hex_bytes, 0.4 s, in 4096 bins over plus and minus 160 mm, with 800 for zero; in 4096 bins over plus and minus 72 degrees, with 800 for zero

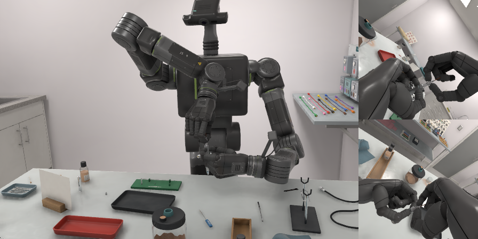R 63 310 937, -4 100 -7, -40 -8 -91, 0, tips 18 35 107, 19 55 109, 7 43 74, -10 40 66, -21 39 60. L 61 329 942, -69 -18 70, 71 0 70, 0, tips 17 -35 106, 19 -55 108, 7 -45 63, -10 -43 56, -22 -42 51. Base. Camera 502, -1 24 97, 100 4 0

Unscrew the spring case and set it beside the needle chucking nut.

81280D802800826533FFF80683A7D980E7E07D28018007D88007FF7D88027FF7DD800800800800800800FFF800800800800800800800800800800800800800800800800800800
